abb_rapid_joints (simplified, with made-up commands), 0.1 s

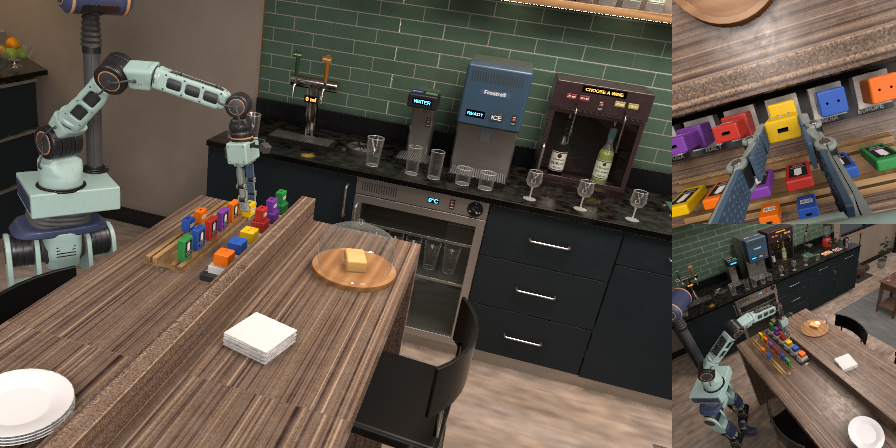R joints -19 41 34 67 -25 69 13, 531 398 166, 14 10 -99, 63 -78 1, 39. Torso joints 451. Base. Camera 2030 -442 842, -73 57 -39, 57 81 12
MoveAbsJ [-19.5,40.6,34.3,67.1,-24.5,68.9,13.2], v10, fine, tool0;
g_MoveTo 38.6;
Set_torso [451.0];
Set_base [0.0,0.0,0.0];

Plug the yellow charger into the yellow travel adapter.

MoveAbsJ [-19.9,41.2,34.0,67.4,-24.9,67.6,13.6], v80, fine, tool0;
g_MoveTo 0.0;
Set_base [0.0,0.1,0.0];
